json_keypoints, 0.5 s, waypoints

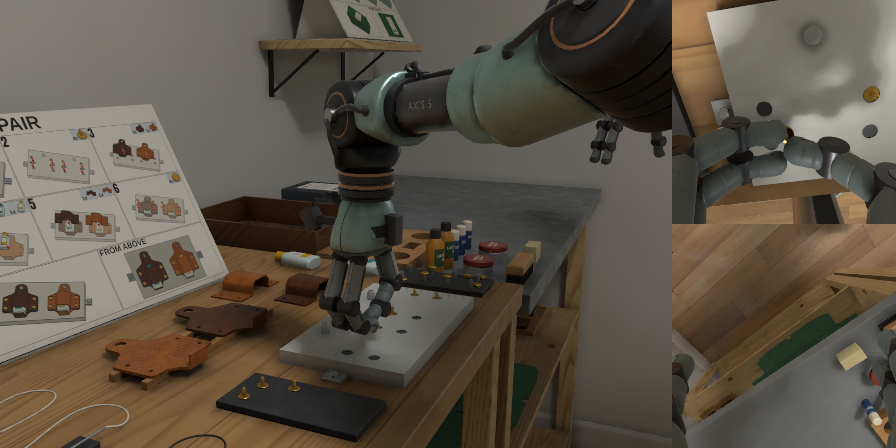R 545 -237 180, 0 0 -100, 0 100 0, 126, tips 0 -75 146, 12 74 147, -12 74 147. L 372 401 42, 0 0 -100, 40 -92 0, 0, tips 0 9 129, 12 -7 131, -12 -5 130. Base. Camera -247 785 326, 85 -48 -22, -49 -87 0
{"right": {"points": [545.2, -236.3, 299.6, 545.0, -309.6, 179.7, 545.0, -163.5, 179.4], "thumb": [0.0, -74.9, 145.6], "index": [11.5, 73.6, 146.7], "middle": [-11.5, 73.6, 146.7]}, "left": {"points": [372.1, 400.6, 162.3, 375.8, 391.5, 42.3, 367.9, 409.8, 42.3], "thumb": [0.0, 8.6, 129.2], "index": [11.5, -6.7, 130.7], "middle": [-11.5, -5.1, 130.3]}, "base": [0.0, 0.0, 0.000]}

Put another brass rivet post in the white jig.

{"right": {"points": [545.0, -237.0, 299.3, 544.9, -310.2, 179.4, 544.8, -164.1, 179.2]}, "left": {"points": [414.6, 297.3, 158.5, 420.2, 289.8, 38.4, 409.0, 306.4, 38.5], "thumb": [0.0, 7.4, 128.6], "index": [11.5, -4.9, 129.9], "middle": [-11.5, -5.0, 130.4]}, "base": [0.1, 0.0, 0.000]}
